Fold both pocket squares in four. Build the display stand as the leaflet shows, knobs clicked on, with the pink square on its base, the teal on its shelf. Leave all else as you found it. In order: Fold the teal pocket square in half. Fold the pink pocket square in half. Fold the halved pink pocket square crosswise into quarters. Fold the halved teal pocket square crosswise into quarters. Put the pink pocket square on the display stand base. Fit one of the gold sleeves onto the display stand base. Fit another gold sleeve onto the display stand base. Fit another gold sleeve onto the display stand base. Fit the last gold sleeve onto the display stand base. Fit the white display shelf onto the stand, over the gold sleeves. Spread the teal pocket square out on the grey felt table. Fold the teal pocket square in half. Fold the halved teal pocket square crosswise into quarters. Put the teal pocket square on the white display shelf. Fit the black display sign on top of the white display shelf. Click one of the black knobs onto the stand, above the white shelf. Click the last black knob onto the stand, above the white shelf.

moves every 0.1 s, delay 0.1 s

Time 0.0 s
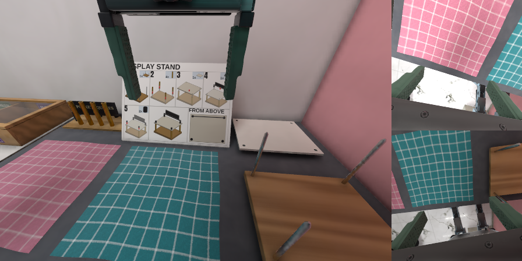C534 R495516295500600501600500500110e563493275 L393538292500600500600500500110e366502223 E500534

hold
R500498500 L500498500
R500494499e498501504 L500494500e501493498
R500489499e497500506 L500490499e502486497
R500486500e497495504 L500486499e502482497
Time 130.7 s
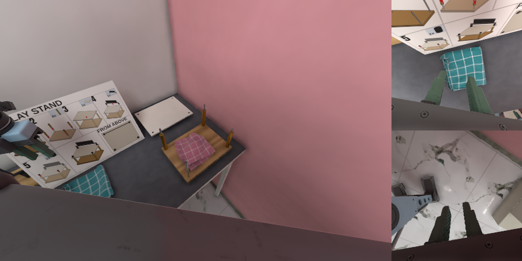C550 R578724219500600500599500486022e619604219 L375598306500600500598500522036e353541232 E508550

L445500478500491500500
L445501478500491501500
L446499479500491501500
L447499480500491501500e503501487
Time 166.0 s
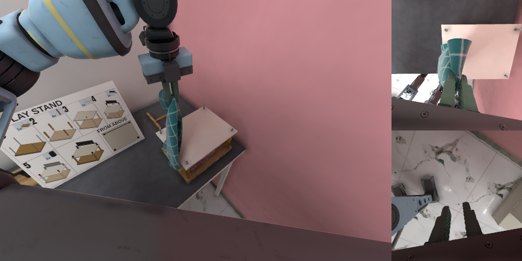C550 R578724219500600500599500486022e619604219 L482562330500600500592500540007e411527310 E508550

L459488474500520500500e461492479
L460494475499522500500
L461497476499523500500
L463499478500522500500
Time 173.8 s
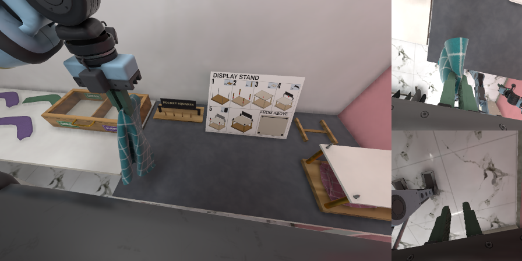C550 R577713218499600492599500486022e625597221 L459559316500600500599500486007e387527298 E508550

R494448497487499502500 L536505521
R494448496487499502500 L536505521
R495448497488500501500 L535505521
R495447497488500501500e513475504 L536505521
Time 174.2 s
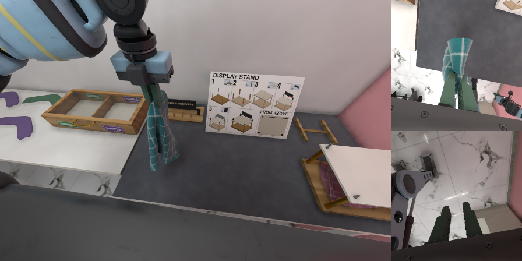C550 R575691217496597474599500487022e633585225 L475561325500600500599500486007e402527307 E508550

R494447498488500502500e511476505 L536504521
R492448501488500502500 L535505521
R489451506488500502500 L535506520500500500500e536498507
R484454514489500501500 L535508519e537499506
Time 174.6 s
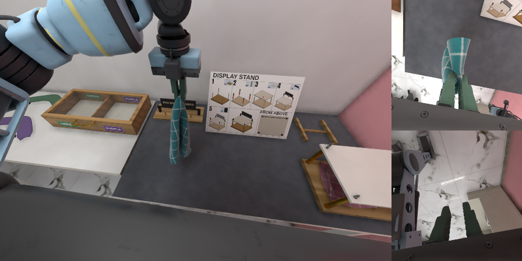C550 R572667217494591458599500486022e638575226 L491563335500600500599500486007e419527312 E508550

R479457520490500501500 L534513517e536503505
R477460523490499501500 L527524509
R476460526490499502500 L520530500
R476462527491500501500 L512536492
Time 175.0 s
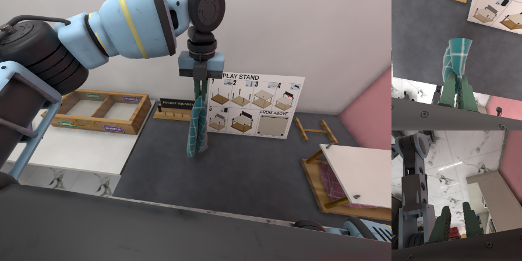C550 R563648224492583445599500486022e636574235 L505569341499600500599501486007e433528314 E508550

R479463529493499501505 L506537486
R486469536497497501500 L500536481
R493476543503495501508e489489530 L498535478e490515501
R501484549508493500500 L497534477
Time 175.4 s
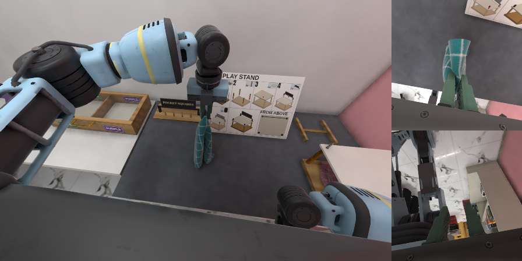C550 R555633238493578438599500489027e631574249 L508586335500600500599500486007e434537316 E508550

R508490552512492500508 L497534477
R511492553513491500500 L497535477
R511492552514489500505 L497533477
R511492552514486502500 L496534476
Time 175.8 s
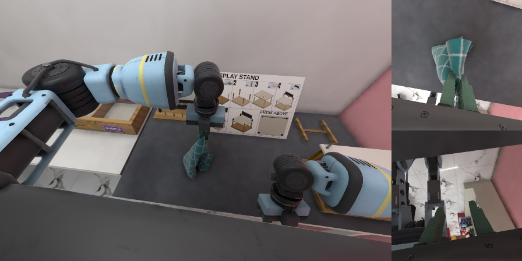C550 R558627260499587450600502501043e628568258 L507601326500600501599500486007e430544316 E508550

R509491550513483503500e496486512 L496534476e497516499
R508491547513481503500e496486511 L497534476499500500500e498516498
R507492543512479504500 L497533477e499518498
R506493537510478505500 L497534477e499519498
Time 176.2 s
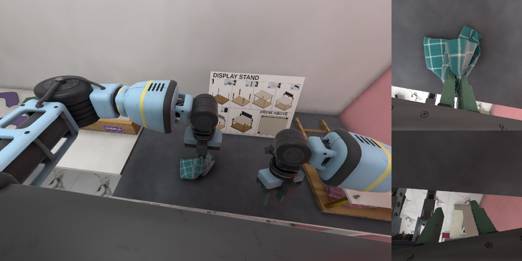C550 R562624282506595470596503526048e626562263 L506616315500600500599500486007e429552315 E508550

R504492534509478505500 L497534476
R504492533508478505500 L497532476
R504493532508477505500 L496533476
R503493531508477505500 L496531474
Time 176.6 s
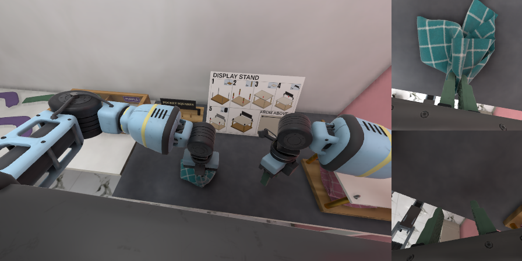C550 R564620298506599485582504557048e626559265 L504631305500600500599500486007e429561314 E508550

R503492530508478505500 L496526472
R502494524507482504500 L497517475
R502496517505487503500 L497509479e503506498
R501498510 L498504488
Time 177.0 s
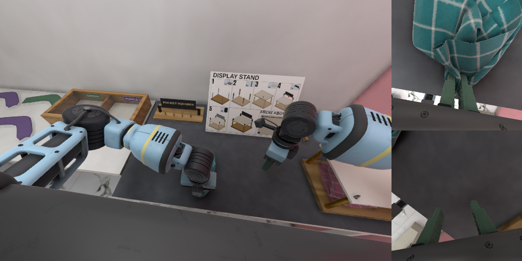C550 R565617311502600498559501581048e626557266 L503642293500600500599500486007e429569311 E508550

R500499503501498501500
hold
hold
hold
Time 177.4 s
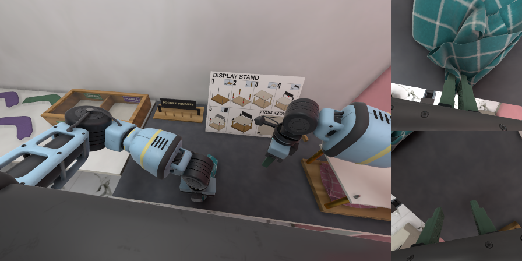C550 R566616313500600500554500584048e626557265 L502644290500600500599500486007e430570311 E508550

L500500500500500500516
hold
hold
hold
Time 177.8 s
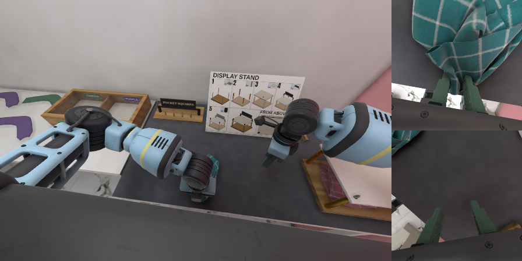C550 R566616313500600500554500584048e626557266 L502644291500600500599500486023e430570311 E508550

L500498500
L500489500
L500478502500501500503
L500467508500506500500
L500461515500512500507
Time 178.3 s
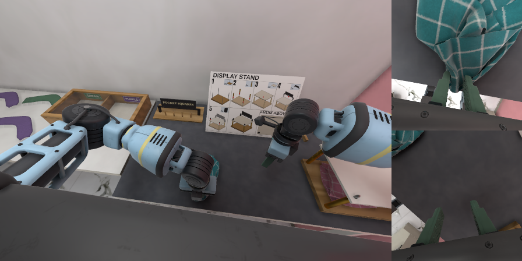C550 R566616313500600500554500584048e626557265 L502639291500600500599500485023e429567312 E508550

L500469522500519500500
L500481527500524500511e496478504
L500488531500526500500e497482503
L500490531500526500505e497486501
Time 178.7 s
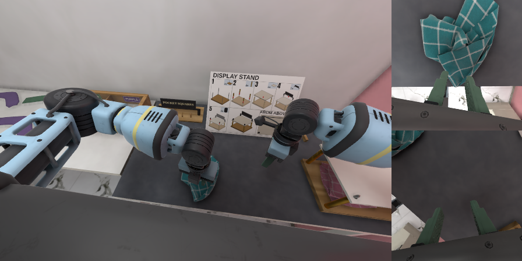C550 R566616313500600500554500584048e626557266 L502625300500600500591500459034e427557314 E508550

L501490530501526500500
L501490531501526499504
L500491530500527499500
L500490531500527500504
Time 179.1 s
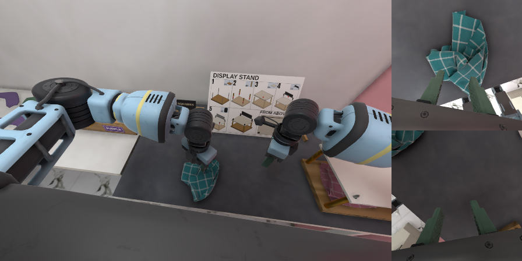C550 R566617313500600500554500584048e626557266 L502621313500600500569500427043e426552315 E508550

L500490531501527500500
L501490529501526500500
L500492523501521500500e503492501
L500494517500515500500
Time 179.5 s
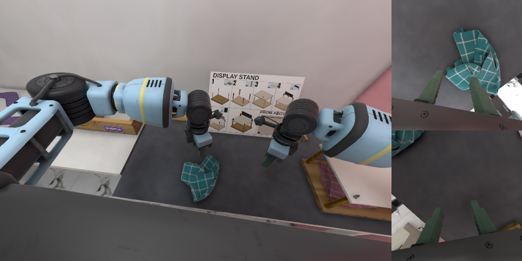C550 R566617313500600500554500584048e626557266 L502617326500600500535500406047e427549315 E508550

L500497509500508500500
L500499503501502500503
hold
hold
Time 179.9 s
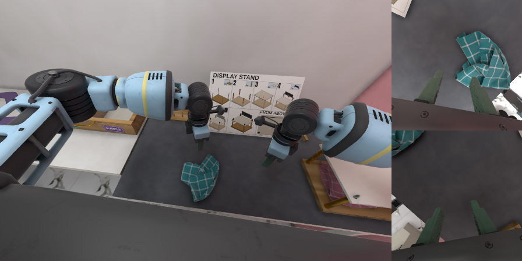C550 R566616313500600500554500584048e626557266 L503615331500600500521500402050e428547315 E508550

hold
hold
L508514503
L517528505499500500496
L522536506
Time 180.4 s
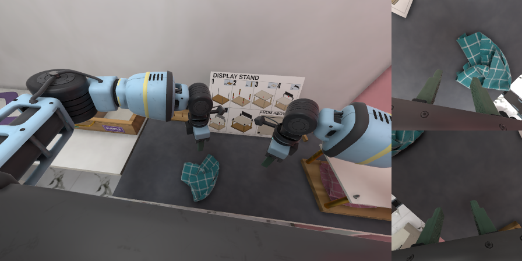C550 R566616313500600500554500584048e626557266 L504617332500600501521501402050e429549316 E508550

L523536508500500499500
R500500500 L521533506e525518497
L516525504e520512497
L509513503
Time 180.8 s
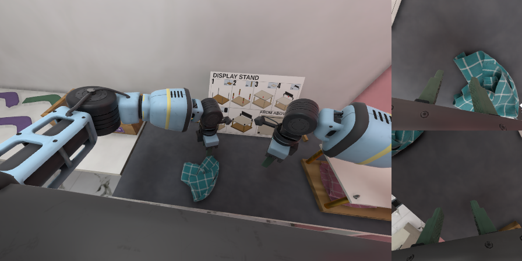C550 R566616313500600500554500584048e626557266 L513632334500600499521499402046e441558314 E508550

hold
hold
hold
L499506500500500500489
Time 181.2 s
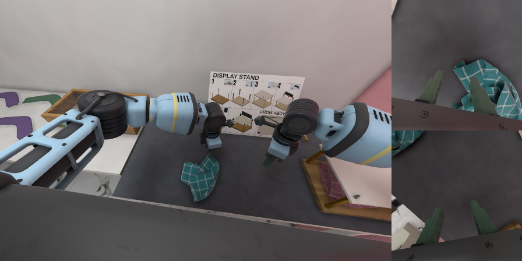C550 R566616313500600500554500584048e626557266 L515636335500600500521500402046e444560314 E508550

L499515499
L500521499
L500521499
L500517499
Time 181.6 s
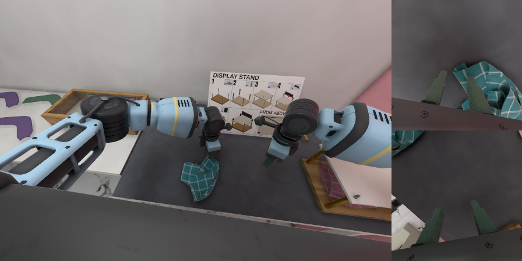C550 R566616313500600500554500584048e626557266 L515641335500600500521500402035e444563313 E508550

L500512500
L500508500
hold
hold
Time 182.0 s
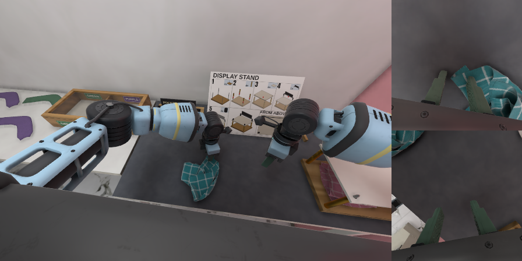C550 R566616313500600500554500584048e626557266 L515646335500600500521499402035e445566313 E508550

hold
hold
hold
L500505500501500500495
L500504498
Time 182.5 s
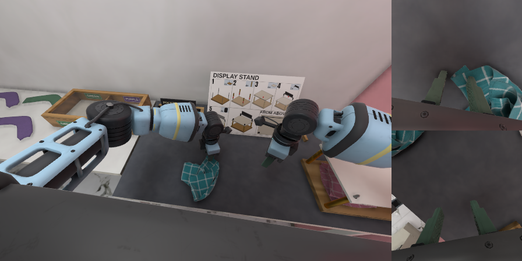C550 R566617313500600500554500584048e626557266 L515646335501600499521499402035e445566313 E508550

L500503497501500501489
L500502497
L500502498500500500490
L500502497500500500490
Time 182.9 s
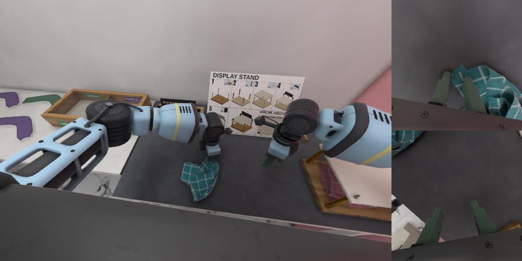C550 R566616313500600500554500584048e626557266 L516645333500600499521499402017e445566312 E508550

L499502498501500500496
L500502497
L500503496500500501496
L500503496
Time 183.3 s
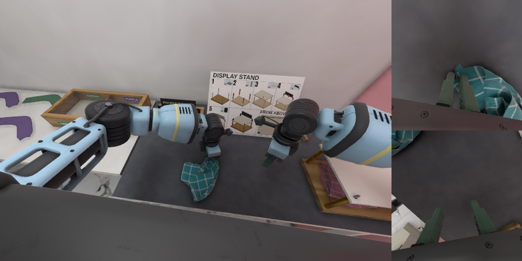C550 R566616313500600500554500584048e626557266 L516645332501600500521500402007e445566312 E508550

L500503496500500500495
L500503495
hold
hold
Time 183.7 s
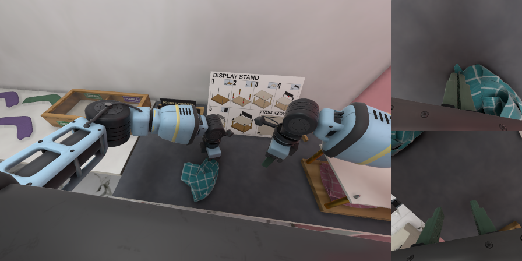C550 R566616313500600500554500584048e626557266 L516645331501600501521500402001e445566312 E508550

hold
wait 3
R498499501501500502500 L499492497
R496497502502499504500 L498480496499500501500
R494495502504498507500 L497464499
